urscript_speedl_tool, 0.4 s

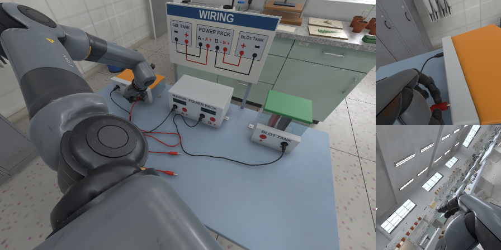R 375 -3 191, 8 -12 99, 99 -12 -10, 96, tips 17 -13 122, 29 106 123, 6 107 125, -18 107 121. L -248 528 635, 9 96 25, 99 -6 -15, 0, tips 16 -35 107, 25 -57 108, 6 -45 64, -13 -42 57. Base. Head 49 49. Camera 566, 0 75 66, 100 0 0

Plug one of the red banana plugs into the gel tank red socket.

speedl(in_tool([0.000, 0.001, -0.001, 0.00, 0.00, 0.00]), a=5) # right
rq_move(0) # right
set_thumb([0.000, 0.000, 0.000]) # right
set_index([0.000, 0.000, 0.000]) # right
set_middle([0.000, 0.000, 0.000]) # right
set_ring([0.000, 0.000, 0.000]) # right
speedl(in_tool([0.027, 0.023, 0.007, 0.00, 0.17, -0.18]), a=5) # left
rq_move(255) # left
set_thumb([0.004, -0.016, -0.008]) # left
set_index([0.000, 0.018, -0.013]) # left
set_middle([0.000, 0.000, 0.000]) # left
set_ring([0.000, -0.003, -0.003]) # left
set_base([0.000, 0.000, 0.002])
set_head([0.00, 0.00])
